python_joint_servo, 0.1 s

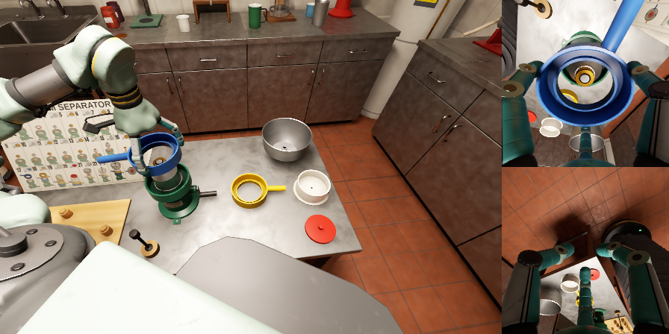R joints 112 59 -104 90 -118 116 18, 500 -401 1070, 0 0 -100, -89 45 0, 37, tips 0 -27 147, 23 13 146, -23 13 146. L joints 58 81 -44 124 -135 131 78, 346 418 1014, 1 0 -100, 11 99 0, 121, tips 0 69 148, 59 -33 148, -60 -34 147. Torso joints 381. Base. Head 24 50. Camera 95 31 1411, 59 26 -77, 40 -92 0
right.servo_j([1.955, 1.026, -1.818, 1.564, -2.051, 2.025, 0.313])
right.gripper.move(0.037)
right.move_thumb(0.000, -0.027, 0.147)
right.move_index(0.023, 0.013, 0.146)
right.move_middle(-0.023, 0.013, 0.146)
left.servo_j([1.013, 1.405, -0.773, 2.161, -2.350, 2.292, 1.355])
left.gripper.move(0.121)
left.move_thumb(0.000, 0.069, 0.148)
left.move_index(0.059, -0.033, 0.148)
left.move_middle(-0.060, -0.034, 0.147)
torso.move(0.381)
base.move(0.000, 0.000, 0.000)
head.move(0.413, 0.874)

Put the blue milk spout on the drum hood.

right.gripper.move(0.038)
right.move_index(0.023, 0.014, 0.146)
left.servo_j([1.009, 1.410, -0.770, 2.162, -2.345, 2.289, 1.363])
left.gripper.move(0.106)
left.move_thumb(0.000, 0.048, 0.149)
left.move_index(0.028, -0.017, 0.147)
left.move_middle(-0.029, -0.015, 0.147)
base.move(0.000, 0.000, 0.001)
